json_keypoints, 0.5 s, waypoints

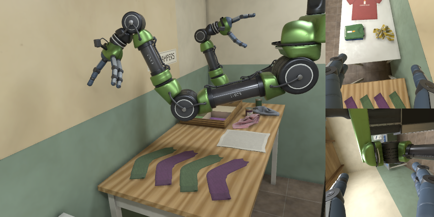R 321 -205 1457, -96 -5 -27, 27 -3 -96, 126, tips 0 -75 146, 12 74 147, -12 74 147. L 668 498 1339, 6 55 -83, 98 -18 -5, 126, tips 0 75 145, 12 -74 147, -12 -74 147. Base. Camera 38 1170 1500, 49 -82 -29, -87 -48 -8
{"right": {"points": [437.0, -198.9, 1489.0, 302.0, -202.5, 1527.5, 341.0, -206.8, 1386.8], "thumb": [0.0, -74.9, 145.6], "index": [11.5, 73.6, 146.7], "middle": [-11.5, 73.6, 146.7]}, "left": {"points": [661.2, 431.5, 1438.5, 739.9, 484.8, 1335.1, 596.4, 511.3, 1342.8], "thumb": [0.0, 75.2, 145.4], "index": [11.5, -74.1, 146.5], "middle": [-11.5, -74.1, 146.5]}, "base": [0.0, 0.0, 0.000]}

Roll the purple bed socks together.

{"right": {"points": [482.9, -199.2, 1464.0, 399.3, -202.5, 1576.9, 344.7, -211.6, 1441.7], "thumb": [0.0, -74.8, 145.6]}, "left": {"points": [674.0, 404.0, 1400.1, 754.1, 442.6, 1291.4, 615.1, 486.3, 1302.7]}, "base": [0.0, -0.1, 0.000]}
